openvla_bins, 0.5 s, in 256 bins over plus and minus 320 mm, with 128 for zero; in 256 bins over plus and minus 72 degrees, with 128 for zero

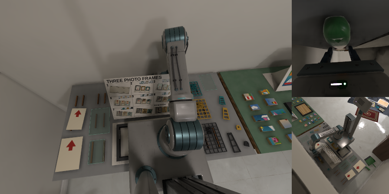R -2 -93 944, -85 33 42, 12 88 -47, 53. Base. Head -6 62. Camera 796, 0 -47 -88

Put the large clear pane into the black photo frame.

128 119 111 128 128 128 122 128 128 128 128 128
